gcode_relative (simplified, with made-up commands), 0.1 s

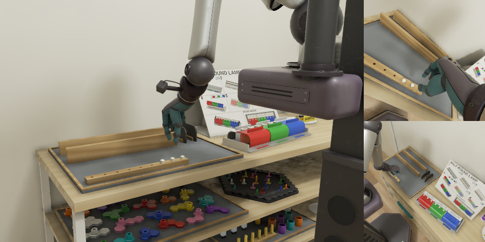R 395 187 98, 0 0 -100, 100 0 0, 11, tips 15 29 125, 15 65 125, 6 44 74, -9 40 66, -22 39 59. Base. Camera -440 708 369, 81 -54 -22, -55 -83 1

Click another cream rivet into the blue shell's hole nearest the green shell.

G91 G1 X-0.4 Y4.7 Z-12.9 A0.0 B0.0 C0.0 S11.3
